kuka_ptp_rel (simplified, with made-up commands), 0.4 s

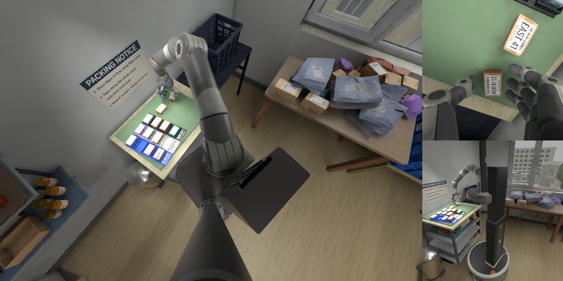R joints 27 72 30 67 -52 57 -44, 732 -114 109, 1 2 -100, 79 62 3, 58, tips 0 -42 176, 30 40 178, 0 40 178, -30 40 178. Torso joints 918. Base. Camera -18 120 984, 27 -24 -93, -66 -75 0

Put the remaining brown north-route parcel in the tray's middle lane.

PTP_REL {A1 -2.38, A2 8.45, A3 -1.03, A4 -15.56, A5 -0.41, A6 7.03, A7 -10.89}
GRIP(58.7)
